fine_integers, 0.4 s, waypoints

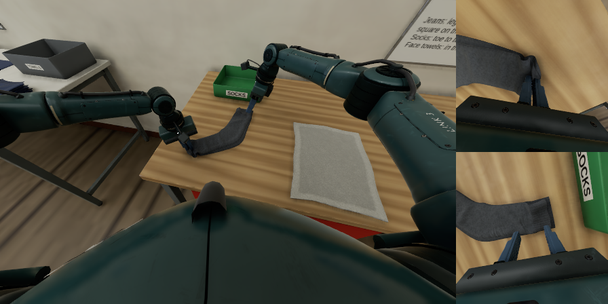R 646 -150 888, 11 25 -96, 92 -38 1, 48. L 484 110 835, 4 -15 -99, -25 95 -16, 5. Base. Head -5 52. Camera 103 -6 1279, 61 -5 -79, -9 -100 0
64637,-15009,88837,-24729,-16533,-3505,4824,48432,11008,83488,-4029,30829,-2452,503,0,0,0,-855,9091

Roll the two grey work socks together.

64694,-15002,88801,-24727,-16526,-3498,4824,48433,10706,84246,-4053,30991,-1651,630,2,-4,-1,-850,9090
